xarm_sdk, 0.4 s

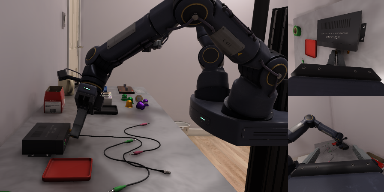R 397 -121 1074, 40 91 -7, 91 -40 1, 110. L 607 269 826, 26 50 -82, 0 -85 -52, 7. Camera 537 958 1058, -15 -97 -18, -99 14 6
right.set_servo_cartesian([397.4, -120.6, 1073.9, 175.7, -86.0, 70.5])
right.set_gripper_position(850)
left.set_servo_cartesian([606.9, 268.7, 826.0, -147.6, -12.5, -8.1])
left.set_gripper_position(57)

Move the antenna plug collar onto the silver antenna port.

right.set_servo_cartesian([397.3, -120.6, 1073.9, 174.2, -86.0, 72.0])
left.set_servo_cartesian([607.8, 265.9, 824.8, -124.9, -8.8, -12.3])
left.set_gripper_position(3)
